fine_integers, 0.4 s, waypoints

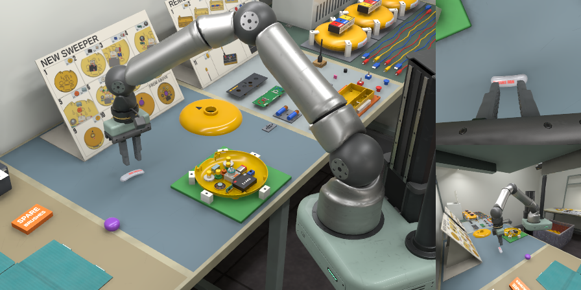R 442 -415 66, -3 9 -100, 97 25 -1, 25. Base. Camera 764 989 1112, -30 -76 -58, -93 37 0
44172,-41453,6581,-18724,-24267,-781,2478,0,0,0

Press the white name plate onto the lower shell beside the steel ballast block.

44202,-41543,6301,-18404,-23827,-1486,6478,1,1,2
